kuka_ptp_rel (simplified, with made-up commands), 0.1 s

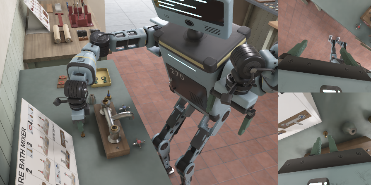R joints 117 18 -101 65 -84 81 -105, 614 -125 69, -1 1 -100, -48 -88 0, 24. L joints 24 122 28 119 131 -95 39, 339 351 342, 0 0 -100, 0 -100 0, 110. Torso joints 422. Base. Camera 900 587 850, -51 -60 -62, -79 62 5

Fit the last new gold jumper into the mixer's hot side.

; hold
